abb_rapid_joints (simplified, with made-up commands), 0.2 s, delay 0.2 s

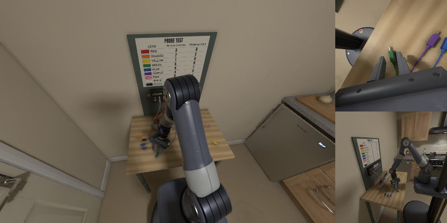R joints -15 47 104 30 48 -147, 358 163 899, -33 30 -90, 67 74 0, 28. Torso joints 581. Base. Head -8 45. Camera 21 143 1609, 70 -10 -71, -14 -99 0
MoveAbsJ [-14.6,46.8,104.1,29.7,48.1,-147.1], v10, fine, tool0;
g_MoveTo 27.8;
Set_torso [581.2];
Set_base [0.0,0.0,0.0];
Set_head [-7.9,45.0];

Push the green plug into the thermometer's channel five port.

MoveAbsJ [-14.5,50.3,103.8,31.3,45.0,-149.3], v80, fine, tool0;
g_MoveTo 0.0;
Set_head [-7.9,45.1];
